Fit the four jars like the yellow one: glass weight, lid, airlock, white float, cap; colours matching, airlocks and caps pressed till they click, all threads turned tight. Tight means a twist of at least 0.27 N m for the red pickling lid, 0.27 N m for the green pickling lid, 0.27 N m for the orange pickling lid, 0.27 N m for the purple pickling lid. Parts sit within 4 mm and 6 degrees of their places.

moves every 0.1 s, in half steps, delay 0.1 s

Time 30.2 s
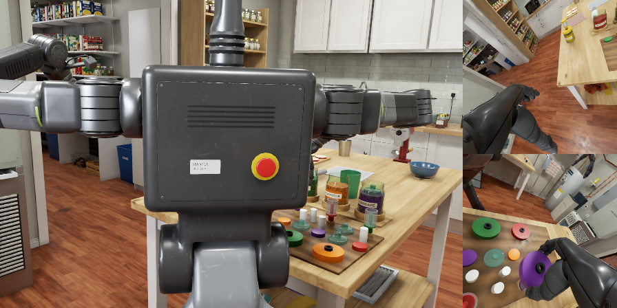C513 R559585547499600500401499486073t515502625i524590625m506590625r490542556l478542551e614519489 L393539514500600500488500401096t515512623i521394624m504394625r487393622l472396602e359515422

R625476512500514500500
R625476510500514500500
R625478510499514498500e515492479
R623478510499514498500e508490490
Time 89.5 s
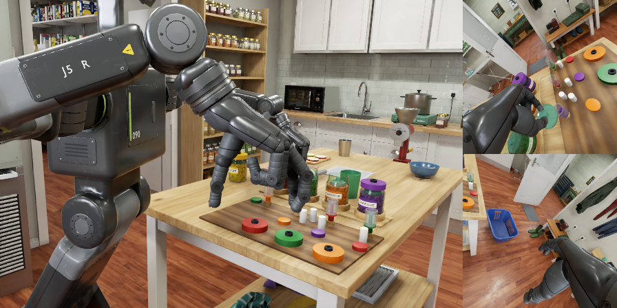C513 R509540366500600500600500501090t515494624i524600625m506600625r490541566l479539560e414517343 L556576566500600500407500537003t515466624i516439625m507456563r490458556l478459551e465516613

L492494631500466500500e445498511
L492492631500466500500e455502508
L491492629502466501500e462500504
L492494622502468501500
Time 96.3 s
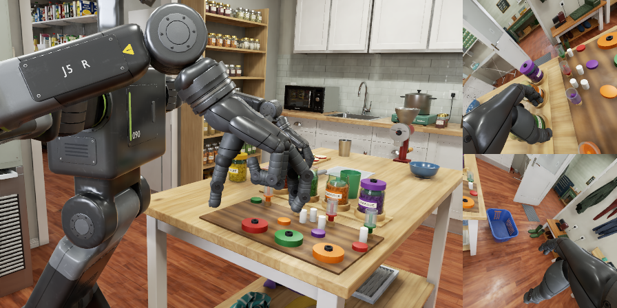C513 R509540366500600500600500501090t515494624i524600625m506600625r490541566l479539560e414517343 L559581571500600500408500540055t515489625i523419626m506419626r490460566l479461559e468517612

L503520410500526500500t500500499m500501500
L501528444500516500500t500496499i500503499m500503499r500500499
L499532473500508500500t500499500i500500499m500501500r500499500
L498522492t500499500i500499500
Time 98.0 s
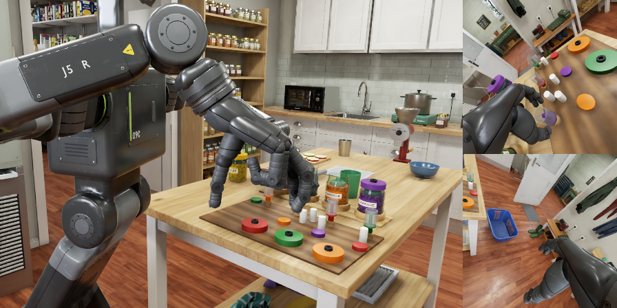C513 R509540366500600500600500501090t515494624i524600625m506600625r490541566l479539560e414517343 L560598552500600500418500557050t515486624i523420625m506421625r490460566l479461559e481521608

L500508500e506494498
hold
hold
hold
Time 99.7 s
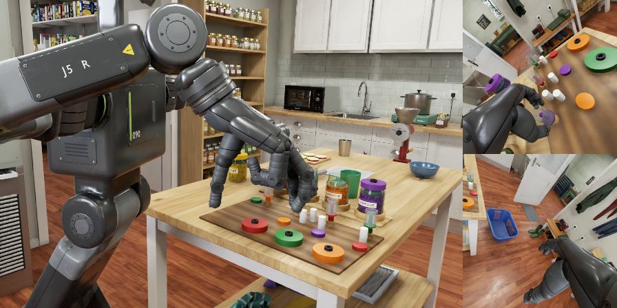C513 R509540366500600500600500501090t515494624i524600625m506600625r490541566l479539560e414517343 L560599552500600500417500556037t515480624i523427626m506428625r490460566l479461559e482521607

Lt500496500i500505500m500504500
Lt500496500i500505500m500504500
Lt500501500i500506500m500505500
Lt500495499i500502499m500501499
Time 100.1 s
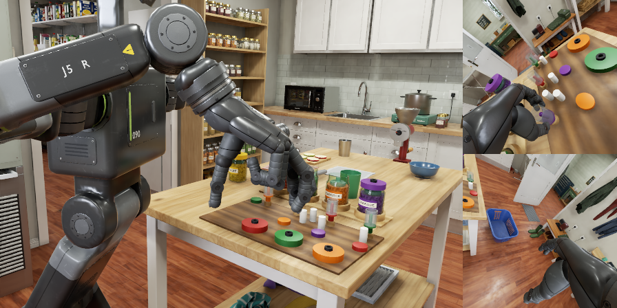C513 R509540366500600500600500501090t515494624i524600625m506600625r490541566l479539560e414517343 L560599552500600500417500556030t515477625i524432626m506432625r490460566l479461559e482521607

Lt501485496i499505498m500504498r500500497l500500498
Lt502475493i499508497m500507497
Lt503475493i499511497m499510497r500500497l501500497
Li498513496m499511496r500500497
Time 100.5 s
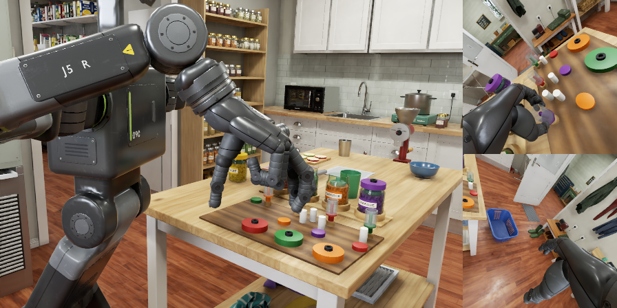C513 R509540366500600500600500501090t515494624i524600625m506600625r490541566l479539560e414517343 L560600552500600500417500556027t515475624i524433625m506432625r490460564l479461557e482521607

L500496500r500500497l501499498
L502474499m500511496r500500497l500500498
L506446500498496501500r500500497l500500498
L527420501498492501500
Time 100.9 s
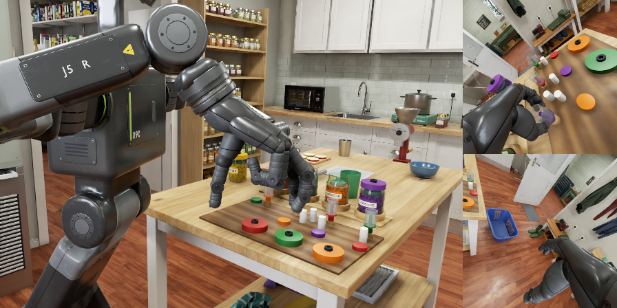C513 R509540366500600500600500501090t515494624i524600625m506600625r490541566l479539560e414517343 L560596552500600500417500556027t515474624i523433625m506433625r490460561l479460555e481520608

L550410501500486500500r500499497l500499498
L577418500500482500500
L597436499502480499500
L608450500502478499500t502477493r499499499l500499498
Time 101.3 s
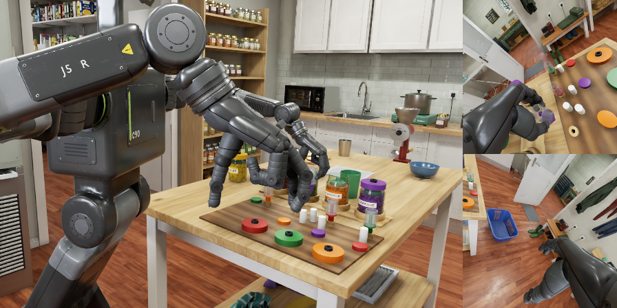C513 R508540366500600500600500501090t515494624i524600625m506600625r490541566l479539560e414517343 L574579552500600500411500546027t515475624i523433625m506433625r490459558l479460552e488519604

L610454499500478500500e578490450
L608454502500478500500e576486444
L606454500502478499500r500499499e574486436
L606456500502478499500e574488428
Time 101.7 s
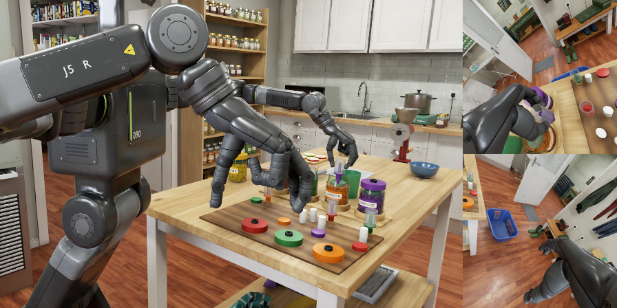C513 R509540366500600500600500501090t515494624i524600625m506600625r490541566l479539560e414517343 L595571552499600500406499533027t515475624i523433625m506433625r490459557l478459551e500517596

L606454500501478498500e575488417
L600458502501478498500e567490411
L585468502501482498500e562492409
L558492501501488498500e544498426
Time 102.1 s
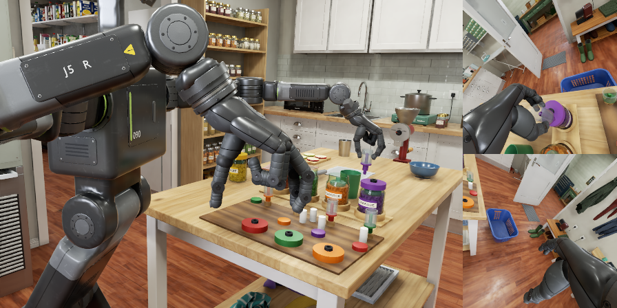C513 R509540366500600500600500501090t515494624i524600625m506600625r490541566l479539560e414517343 L618561552499600500401500517027t515475624i523433625m506433625r490458556l478459551e518514574

L530516502502494499500
L510518506
L501506504499498498500
hold
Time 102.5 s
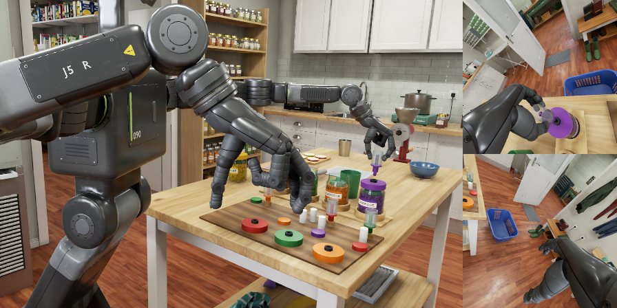C513 R509540366500600500600500501090t515494624i524600625m506600625r490541566l479539560e414517343 L622564552499600500401499514027t515475624i523433625m506433625r490458556l478459551e521515568

hold
L496504501501500498500
L494510502501500496500
L494518502
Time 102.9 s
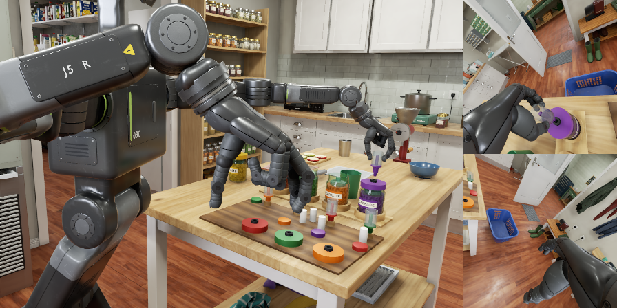C513 R509540366500600500600500501090t515494624i524600625m506600625r490541566l479539560e414517343 L622565552501600500401501514027t515475624i523433625m506433625r490458556l478459551e520516570

L495520504499500498500
L496520501
L498516501
L498512501
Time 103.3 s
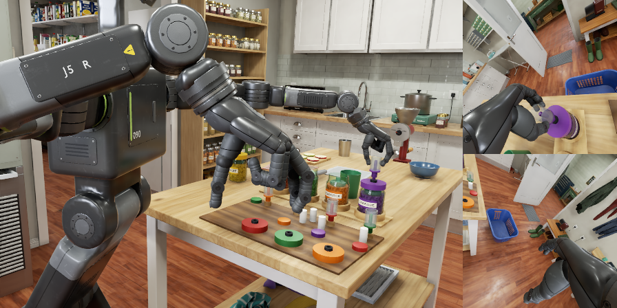C513 R509540366500600500600500501090t515494624i524600625m506600625r490541566l479539560e414517343 L621569552502600500401502514027t515475624i523433625m506433625r490458556l478459551e520518571

L498508501
hold
hold
hold
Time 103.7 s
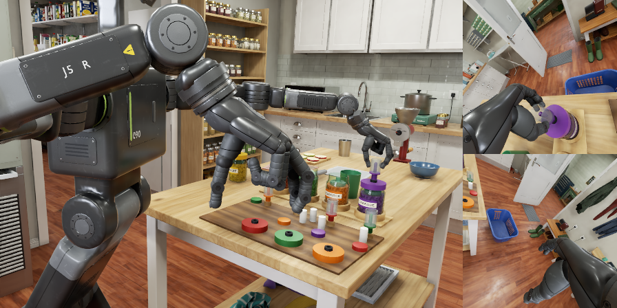C513 R509540366500600500600500501090t515494624i524600625m506600625r490541566l479539560e414517343 L621571552502600500401502514026t515475624i523433625m506433625r490458556l478459551e520519571

hold
Lt503472490i498515495m500513495r500499500
Lt505459481i497522492m500520491
L498502501t506457479i497523491m499521490
L498506501t506456479i497524491m499522490
L498510501
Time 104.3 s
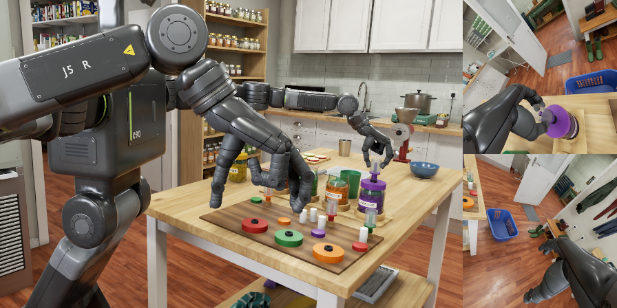C513 R509540366500600500600500501090t515494624i524600625m506600625r490541566l479539560e414517343 L621571552502600500401502514025t515474624i523433625m506433625r490457556l478459551e520519571

L499514502
L499518502
L499522502
L501526502
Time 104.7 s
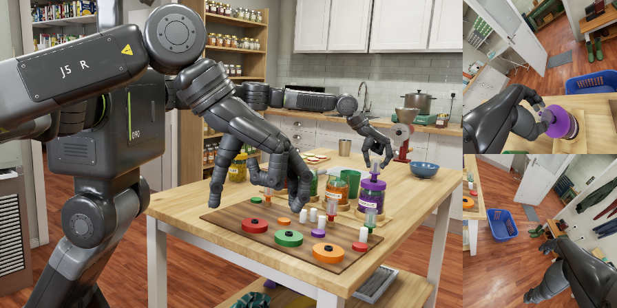C513 R508540366500600500600500501090t515494624i524600625m506600625r490541566l479539560e414517343 L621571552503600500401503513025t515474624i523433625m506433624r490457556l478459551e520519571

L501530502
L501534502
L501538504
L501542504
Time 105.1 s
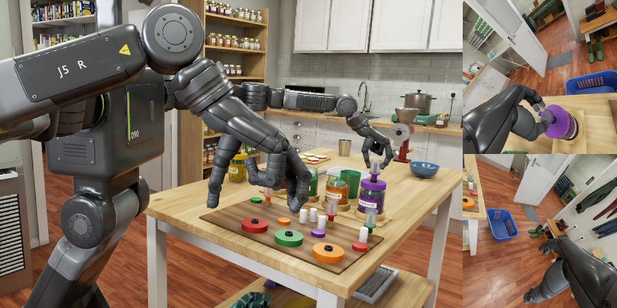C513 R508540366500600500600500501090t515494624i524600625m506600625r490541566l479539560e414517343 L621571552503600500401503513025t515474624i523434625m506433624r490457556l478459551e520520570

L507504502500500500500
hold
hold
hold
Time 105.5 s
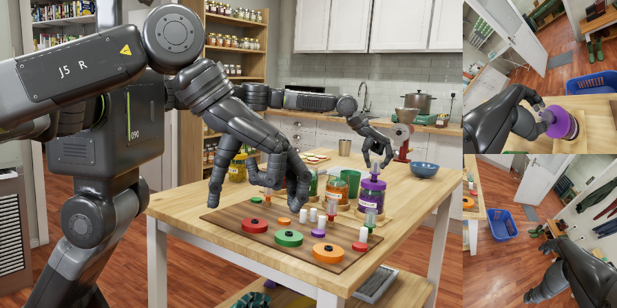C513 R508540366500600500600500501090t515494624i524600625m506600625r490541566l479539560e414517343 L622571552504600500401504513025t515474624i523434625m506434624r490457556l478459551e520520570

hold
hold
hold
L502506501
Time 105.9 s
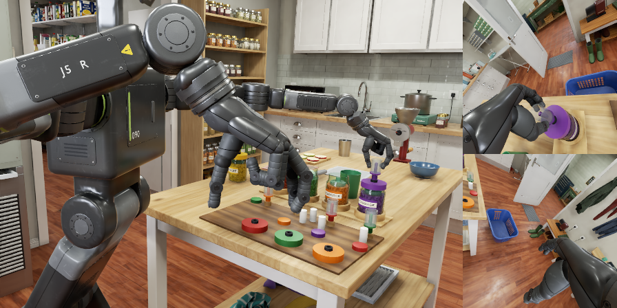C513 R509540366500600500600500501090t515494624i524600625m506600625r490541566l479539560e414517343 L622571552503600500401503513025t515474624i523434625m506433624r490457556l478459551e520520570

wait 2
L501504502t503476492i499512497m500511496
Lt500499500i500501500m500501500
L502502501t500501500i500499500m500499500
L502500499t500501500i499498500m500498500
L500498500t500500499i500497500m500497500
L498492501t500500499i500497500m500497500
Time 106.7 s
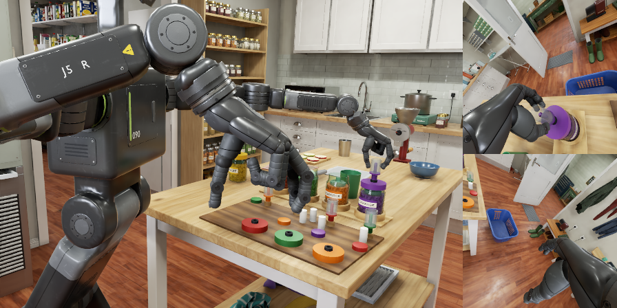C513 R509540366500600500600500501090t515494624i524600625m506600625r490541566l479539560e414517343 L622571552503600500401503513031t514478624i523432625m506432625r490457556l478459551e520519571

L499470502t501507499i500491500m500491500r500501502l500500502
L498446501t501510500i500489500m500489501r500503504l500501503
L496434501i500492500m500492500r500502506l501502506
L494442502t500503500m500497500r500501503l500501504
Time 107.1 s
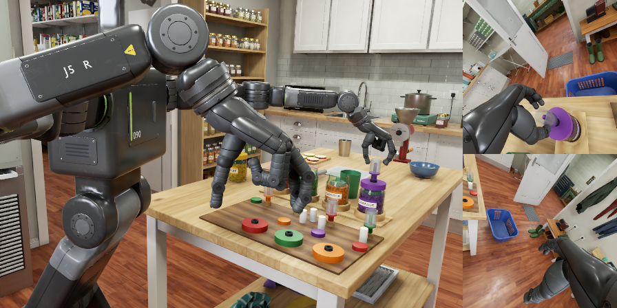C513 R509540366500600500600500501090t515494624i524600625m506600625r490541566l479539560e414517343 L622564552504600500401504513049t515486624i524422625m506422625r490459559l478459553e520516571

L496464501t500499500r500500502
Lt500498500r500500502l500500502
L498498501
Lr500500502
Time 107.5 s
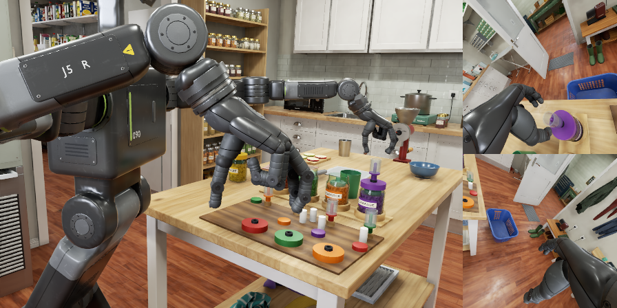C513 R509540366500600500600500501090t515494624i524600625m506600625r490541566l479539560e414517343 L622558552504600500401504513051t515487624i524421625m506421625r490460563l478460557e520514571

L494498500t500502500i500496500m501497500r500500502l500500502
L478496489t500508500i500491500m501491500r500500502
L460498476501500502500t500514500i500486500m500486500r500500502
L435514458t500517500i500483500m500483500l501500501e468492550
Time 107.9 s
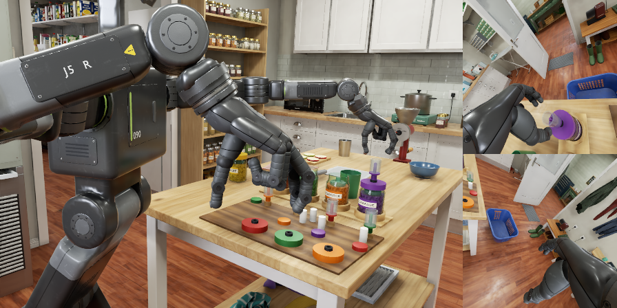C513 R509540366500600500600500501090t515494624i524600625m506600625r490541566l479539560e414517343 L619558551503600500401503513061t515491624i524415625m507415625r490460565l478461559e517514575

L414530443t500515500m500485500
L404540437499500502500i500491500
L404544435499502504500
L404544435
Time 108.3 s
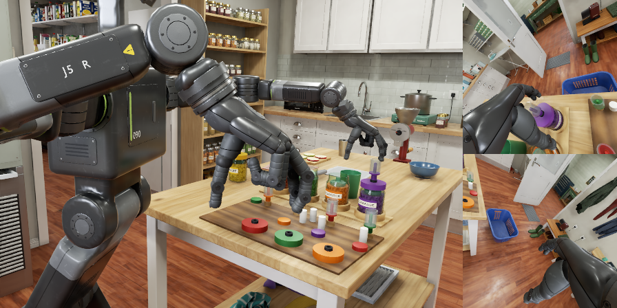C513 R509540366500600500600500501090t515494624i524600625m506600625r490541566l479539560e414517343 L605564541503600500401503513094t515508624i524399625m506399625r490460566l479461560e511514584

L404542435
L404542435
L404542435e495506505
L406542434499500502500
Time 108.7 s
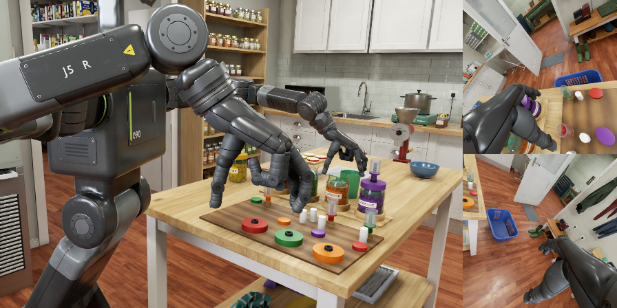C513 R509540366500600500600500501090t515494624i524600625m506600625r490541566l479539560e414517343 L583574526501600500401501514096t515509624i524397625m507398625r490460566l479461560e506517590

L406542434
L406542436501502502500
L406542436501502502500
L406544436
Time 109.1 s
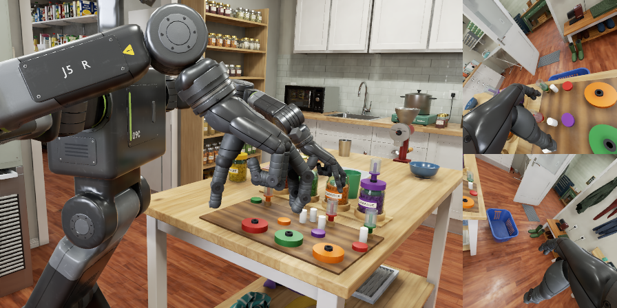C513 R509540366500600500600500501090t515494624i524600625m506600625r490541566l479539560e414517343 L563583512501600500401501515096t515509624i524397625m507398625r490460566l479461560e508520588

L411546441
L427554451e524530467
L447562467e520530468
L472560483
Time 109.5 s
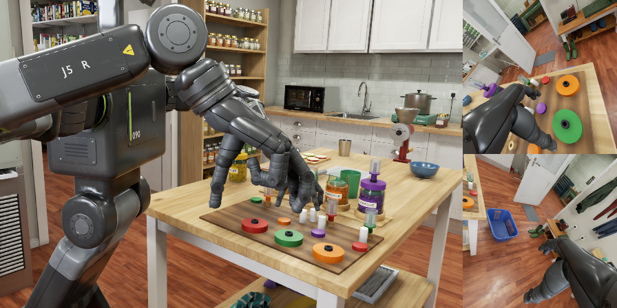C513 R509540366500600500600500501090t515494624i524600625m506600625r490541566l479539560e414517343 L548592502500600500401500515096t515509624i524397625m507398625r490460566l479461560e512525583

L488546495
L498524501
R499498502 L499508502
hold
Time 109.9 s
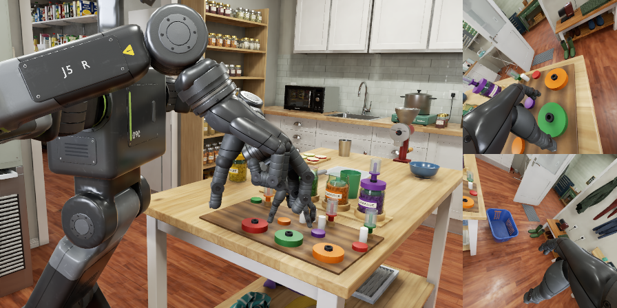C513 R509540366500600500600500501090t515494624i524600625m506600625r490541566l479539560e414517343 L544602500500600500401500515096t515509624i524397625m507398625r490460566l479461560e513530579

hold
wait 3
L501498504
hold
hold
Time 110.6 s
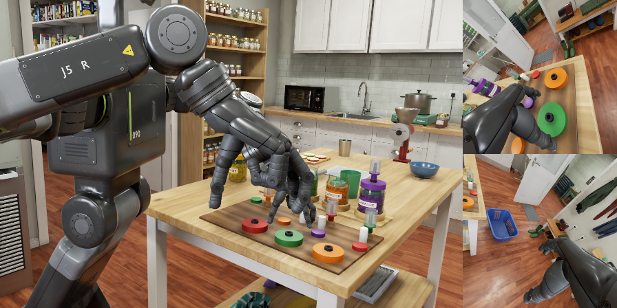C513 R509540366500600500600500501090t515494624i524600625m506600625r490541566l479539560e414517343 L544602500500600500401500515096t515509624i524397625m507398625r490460566l479461560e513530580

hold
L498514501
L498532501
L498542501
